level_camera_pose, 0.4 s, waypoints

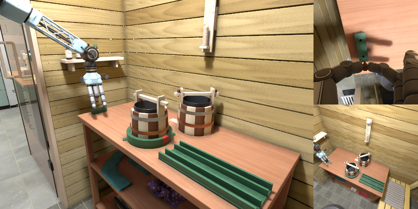R -375 331 1077, 1 100 -3, 53 -3 -84, 8, tips 0 -18 157, 30 103 173, 0 13 159, -30 105 172. Camera 1191, 0 31 95, 100 0 0
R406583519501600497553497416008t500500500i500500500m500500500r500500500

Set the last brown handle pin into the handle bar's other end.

R419571508501600496538496408000t500506498i500504497m500491496r500503498
